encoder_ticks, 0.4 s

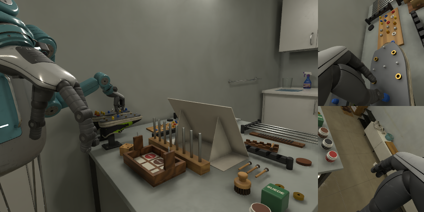R joints 98 16 -96 119 -124 92 -76, 409 -5 326, 0 0 -100, 100 0 0, 96, tips 15 -12 123, 21 106 124, 4 106 125. L joints -32 17 79 112 25 -82 27, 32 689 197, 0 0 -100, -7 -100 0, 9, tips 15 -30 125, 15 -64 125, 6 -44 74. Torso joints 427. Base. Camera 654 -191 416, -38 91 -18, 93 38 -4
3163,2231,955,3397,638,3095,1178,96,15,-12,123,21,106,124,4,106,125,1678,2244,2950,3323,2332,1121,2354,9,15,-30,125,15,-64,125,6,-44,74,427,0,0,2048

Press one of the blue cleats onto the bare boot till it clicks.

3164,2222,955,3390,640,3098,1178,96,15,-12,123,21,106,124,4,106,125,1685,2232,2937,3290,2323,1160,2343,9,15,-30,124,15,-64,125,6,-44,74,427,0,0,2048
